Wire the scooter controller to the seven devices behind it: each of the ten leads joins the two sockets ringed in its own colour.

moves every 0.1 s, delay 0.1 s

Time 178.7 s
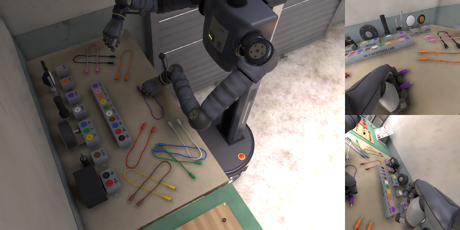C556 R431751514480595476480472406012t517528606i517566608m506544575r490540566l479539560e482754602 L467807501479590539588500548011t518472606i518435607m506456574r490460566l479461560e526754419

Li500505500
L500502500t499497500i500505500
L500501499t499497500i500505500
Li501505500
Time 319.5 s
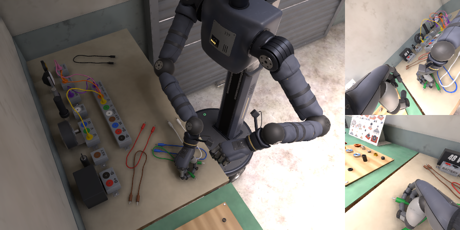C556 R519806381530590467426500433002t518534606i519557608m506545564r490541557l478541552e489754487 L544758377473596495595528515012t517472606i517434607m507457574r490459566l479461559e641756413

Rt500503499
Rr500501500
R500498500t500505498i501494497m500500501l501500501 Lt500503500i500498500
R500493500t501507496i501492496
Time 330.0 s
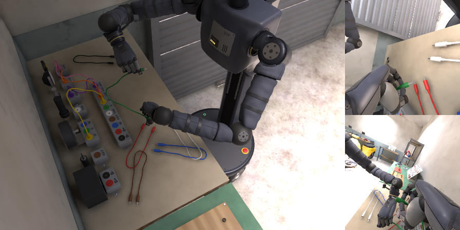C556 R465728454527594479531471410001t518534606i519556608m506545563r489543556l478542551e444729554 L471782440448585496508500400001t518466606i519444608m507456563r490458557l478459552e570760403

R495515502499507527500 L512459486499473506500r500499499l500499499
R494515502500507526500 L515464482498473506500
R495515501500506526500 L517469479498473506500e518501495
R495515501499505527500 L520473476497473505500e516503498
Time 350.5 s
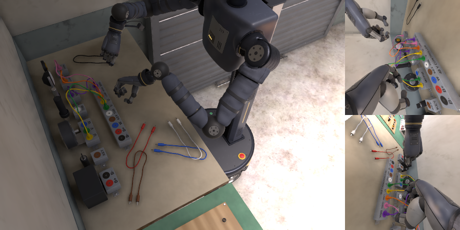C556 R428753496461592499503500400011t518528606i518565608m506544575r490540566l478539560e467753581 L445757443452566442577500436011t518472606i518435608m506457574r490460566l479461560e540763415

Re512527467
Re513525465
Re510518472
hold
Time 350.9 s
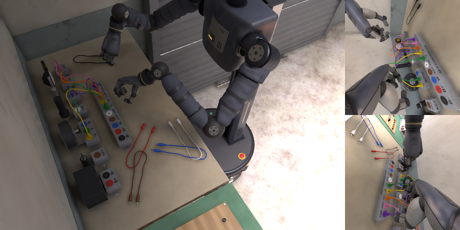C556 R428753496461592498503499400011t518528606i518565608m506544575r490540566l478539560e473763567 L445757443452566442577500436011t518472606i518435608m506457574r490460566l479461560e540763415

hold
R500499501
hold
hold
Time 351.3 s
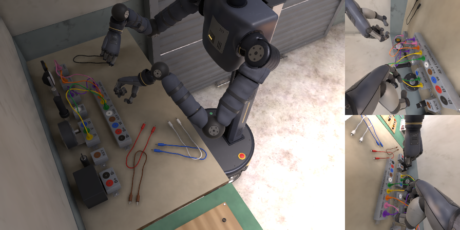C556 R428753497461592499502500400011t518528606i518565608m506544575r490540566l478539560e473763567 L445757443452566442577500436011t518472606i518435608m506457574r490460566l479461560e540763415

L504501499502501498500
R501500501499500499500 L509502499505503496500
R501500503498501498500 L516503499509505492500
R501500504498502498500 L524505498512507488500
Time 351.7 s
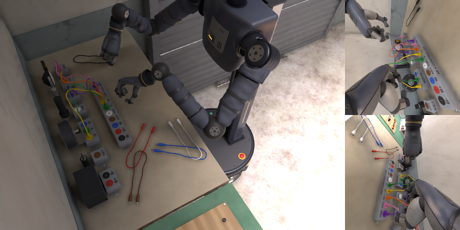C556 R428753497462592498502499400011t518528606i518565608m506544575r490540566l478539560e473764567 L448757443453571448575500433011t518472606i518435608m506457574r490460566l479461560e542763413

R501501504497502497500 L528506497515508485500
R502502505497503497500 L530507497518507482500
R501502505496503497500 L531507497519504480500
R500502505496503497500 L531508497518501479500
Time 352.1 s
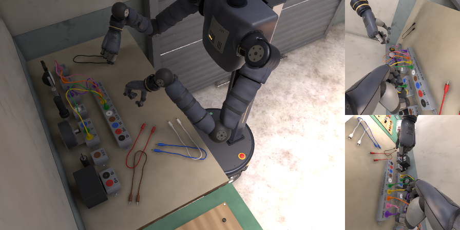C556 R429753499465594496499495400011t518528606i518565608m506544575r490540566l478539560e474765568 L459761443465588469568500426011t518472606i518435608m506457574r490460566l479461560e546763409

R501502505496503496500 L531508497518498479500
R501501505496502496500 L532508497519494480500
R501501505496502497500 L532508497518489482500
R501501504496503497500 L531509497516485485500
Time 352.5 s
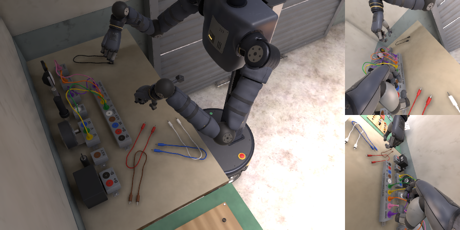C556 R429754501471595490494488401011t518528606i518565608m506544575r490540566l478539560e478767570 L476765443498600499572501430011t518472606i518435608m506457574r490460566l479461560e553765407

R501501505496503497500e507506499 L530509497515481488500
R501502505496503497500 L529509497514478490500
R501501505495502497500 L527511497511476493500
R501501505495502497500 L525512498509475495500e541518513
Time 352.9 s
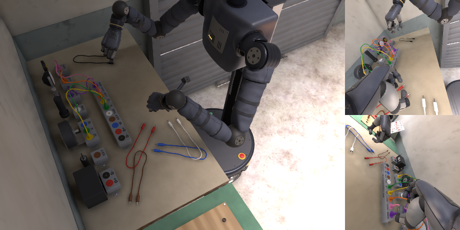C556 R430755503474596486489483402011t518528606i518565608m506544575r490540566l478539560e480769570 L488768443511597521587501451011t518472606i518435608m506457574r490460566l479461560e564771409

R501502505496503497500 L523513499509475497500e543518518
R501502506496503497500 L522514499507474498500e545515521
R501502507495502497500 L520516498505474499500e545513525
R501502507495502497500 L518518499505474500500
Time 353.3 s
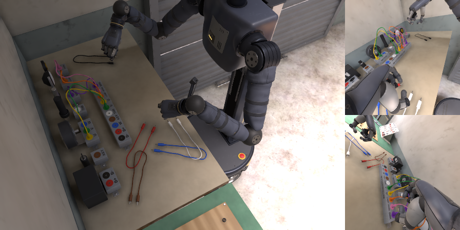C556 R430755505479595479484476404011t518528606i518565608m506544575r490540566l478539560e484772572 L500775443502592538600500494011t518472606i518435608m506457574r490460566l479461560e589779419

R502503508 L516520499504473500500
R502503510 L514522500502473500500
R502503510 L512523500501476500500
R501502508 L510523500501481501500
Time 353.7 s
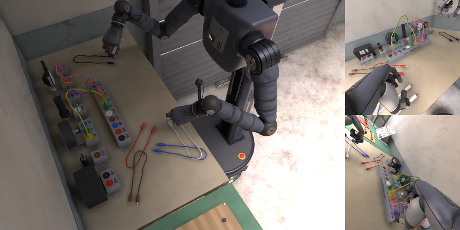C556 R431757509480595476482473405011t518528606i518565608m506544575r490540566l478539560e487774574 L506784442485590541594500535011t518472606i518435608m506457574r490460566l479461560e606783436

R501502506 L509520500500488501500
R501502504 L508517500
L504511500
hold
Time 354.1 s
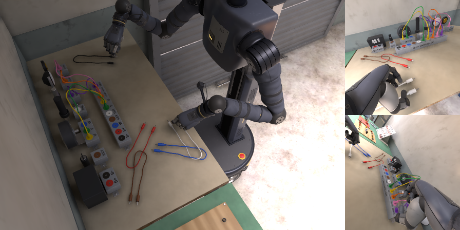C556 R432757511480595476482473405011t518528606i518565608m506544575r490540566l478539560e488774576 L509791442478590538588501548011t518472606i518435608m506457574r490460566l479461560e614782445

L500501500
hold
hold
L499504502500499499500
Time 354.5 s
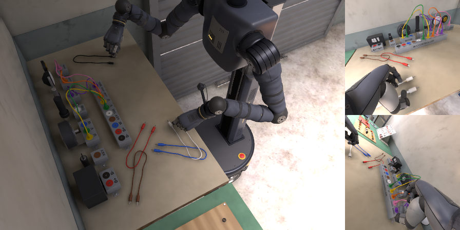C556 R431758511480595476482473405011t518528606i518565608m506544575r490540566l478539560e488774576 L510793442479590538588501548011t518472606i518435608m506457574r490460566l479461560e615781445

L497510506500496499500
L495517508500493500500
R500500501499500500500 L494522510500492500500
L496522508500493500500e505499512
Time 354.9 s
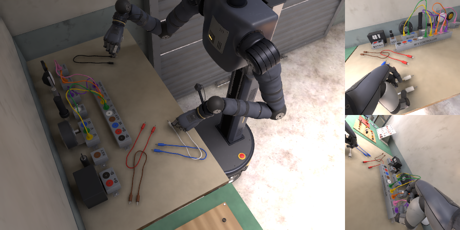C556 R431757511480595476482473405011t518528606i518565608m506544575r490540566l478539560e488774576 L508798445477590537584500554011t518472606i518435608m506457574r490460566l479461560e615782451

L498519505500496500500e507497500
L499514501e505498500
L500509499e503499502
L500505500e502500501
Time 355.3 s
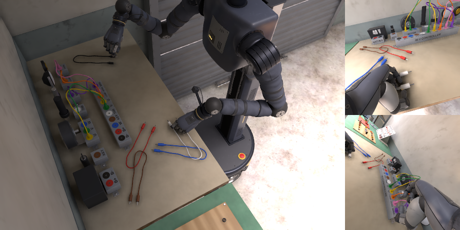C556 R432757511480595476482472406011t518528606i518565608m506544575r490540566l478539560e489774576 L507806446475590536581500558011t518472606i518435608m506457574r490460566l479461560e617781454

Le501500500
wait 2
L500502500
hold
L500503500t499500501i499499501
hold
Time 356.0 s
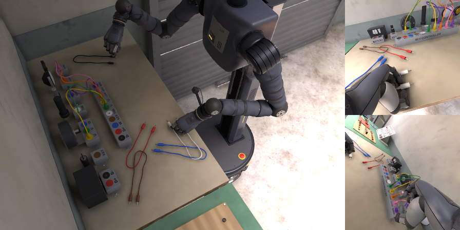C556 R432757511480595476482472406011t518528606i518565608m506544575r490540566l478539560e489774576 L507806447474590536581500558011t518472606i518435607m506457574r490460566l479461560e617781454

hold
L500503500
Lt499496501i500504501
L500502500t500495500i501505500
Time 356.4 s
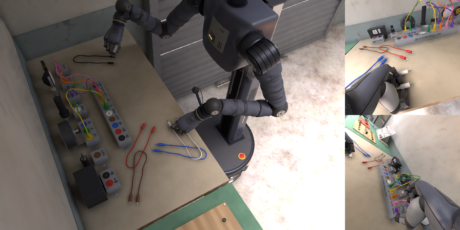C556 R432757511480595476482472406011t518528606i518565608m506544575r490540566l478539560e489774576 L507806447474590535581500558010t518472606i517435608m506457574r490460566l479461560e617781454

L500501500
Li501505500
Li500505500
Lt499498500i500505500
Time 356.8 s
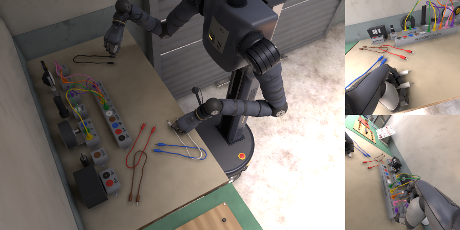C556 R432758511480595476482472406011t518528606i518565608m506544575r490540566l478539560e489774576 L507806447475590536581500558003t518467606i519441608m506457574r490460566l479461560e617781454

Lt500501499i500501499
Lt501498498i501503498m500499499r500499498l500500498
Lt501494497i501506496m500500497r500500497
Lt500496498i500504498r500500497l500500497
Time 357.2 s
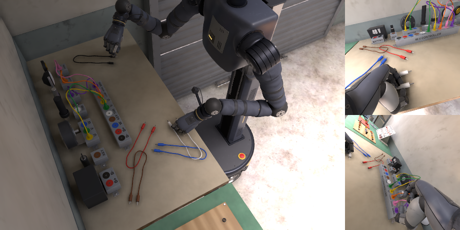C556 R431758511480595476482472406011t518528606i518565608m506544575r490540566l478539560e489774576 L507807447475590536581500558001t518466605i519443607m506457572r490460565l479461558e617781454

Lt500498499i500503499m500500497r500500497
Lt500498500m500500497r500500497l501500498
Lm500500497r500500497l501499498
Lm500500497r500500497l500500498
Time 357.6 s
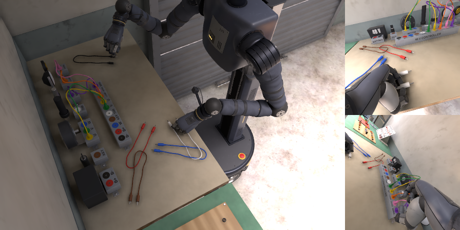C556 R432757511480595476482472406011t518528606i518565608m506544575r490540566l478539560e489774576 L507806447475590536581500558001t518466606i518443607m506457569r490460562l479460556e617781454

L500501500t500498499m500500497l500500498
hold
Lt500497499i501504499m500499498r500499498l500499498
Lt500496498i501505498
Lm500499498
Lt500494497i501506497r499499499l500499499
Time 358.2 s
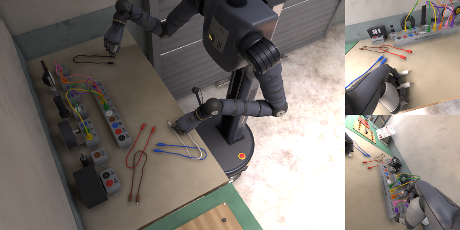C556 R432757511480595476482472406011t518528606i518565608m506544575r490540566l478539560e489774576 L507806446475590536581500558001t518466606i519443607m506456564r491459558l479459552e617781454

Li501507497
Rt499497500i499503500 L500500500t501491496i502509495r499499499
L499498499t501486493i502513492r500498499
R501501499501501500500 L498493497t501488493i502512493l500500499
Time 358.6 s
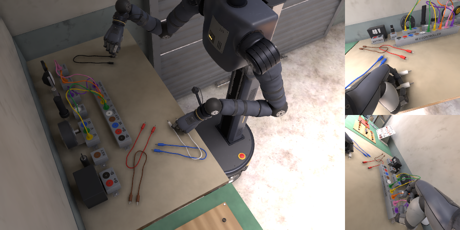C556 R432758511480595476482472406014t517526606i517567608m506544575r490540566l478539560e489774576 L507806447475590536581500558001t518465606i520443607m506455563r490458557l478458552e617781454

R503502498i500501500 L496483493t501491496i500509496m500499499r500499499
R504502498500501499500 L494475490t501493497i498507497
R505503498501502499500 L493467487500504501500
R505504497501502499500 L493461485500508501500
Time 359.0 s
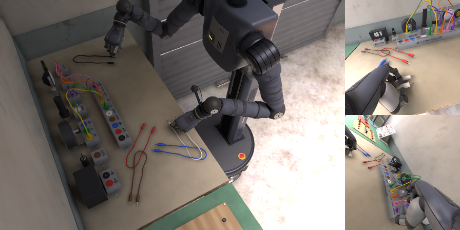C556 R433758511480595477481473406016t517525606i517568608m506544575r490540566l478539560e489774576 L505800444475590536581500558001t518465606i519443608m506455562r490457556l478458551e613783451

R506504496501502499500 L494459484499512501500
R506503497501502499500 L495458484499516501500
R506504497501502499500 L496457484499518501500
R506504497502503498500 L497458485499519502500
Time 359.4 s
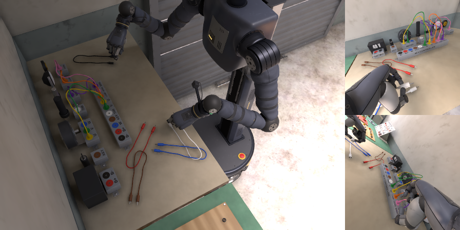C556 R435760510481596479477475406016t517525606i517568608m506544575r490540566l478539560e491776575 L503782437480590539590502543001t518465606i518443608m506454562r490457556l478458551e602782432

R506504497502503498500 L498458486499520502500
R505503497501502499500 L499457487499520502500e471482461
R505504498501502499500 L499457487500519503500e470481466
R506504498501503498500 L500458487500519503500e471479468
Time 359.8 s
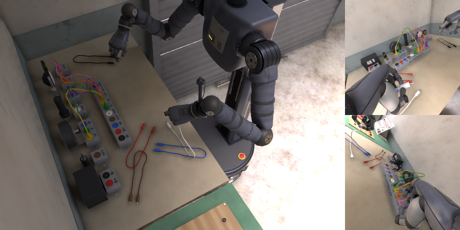C556 R438762508482597482473478406016t517525606i517568608m506544575r490540566l478539560e492776575 L502763431489591541599505515001t518465606i518443608m506454562r490457556l478458551e590775412

R506503498502503498500 L500458487500520503500e473475469
R505503497502503499500 L500457487500519503500e480466465
R505503497501503499500 L500458487500518503500e483464467
R505503497501502499500 L501458487501518503500e485462470
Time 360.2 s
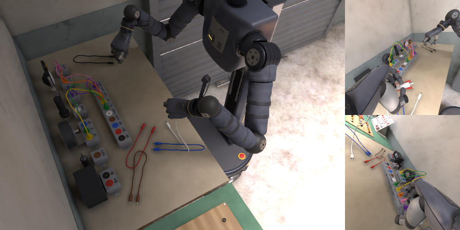C556 R440764507484598485468481407016t517525606i517568608m506544575r490540566l478539560e494778574 L502741424498591542598510482001t518465606i518443608m506454562r490457556l478458551e577759393

R505503498501502499500 L501457487501517503500e489460472
R505503498501503498500 L501457487501515503500e489460476
R505503498501503498500 L501458487501514503500e490460480
R505503498501503498500 L500458488501513503500e489461484
